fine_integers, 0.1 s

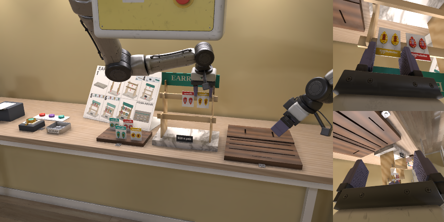R 240 -361 155, 26 51 -82, -89 45 0, 94. L 409 -71 212, 35 0 -94, 0 100 0, 49. Base. Camera -703 -172 508, 92 21 -32, 23 -97 0
23996,-36148,15487,-13557,22054,4337,9388,40899,-7077,21171,-31,27881,39,4925,0,0,0

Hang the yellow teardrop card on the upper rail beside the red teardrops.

23991,-36150,15487,-13558,22054,4337,9388,40897,-7083,21171,-154,27881,61,5925,0,-2,0
